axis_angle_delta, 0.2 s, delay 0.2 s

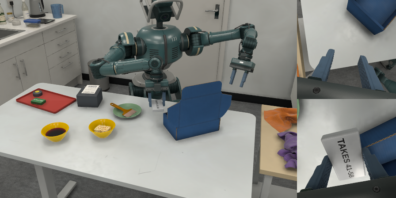R 484 -152 114, 17 -3 -98, 17 99 0, 56. L 513 261 183, 26 -37 -89, -82 -58 1, 45. Base. Camera 1720 -516 811, -86 22 -46, 26 97 -2

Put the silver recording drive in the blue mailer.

right position: 6.3 8.0 -0.1; rotation: 0.02 -0.01 1.00 11.1; gripper: 5.0
left position: 0.0 0.0 0.0
base: 0.0 0.0 0.0
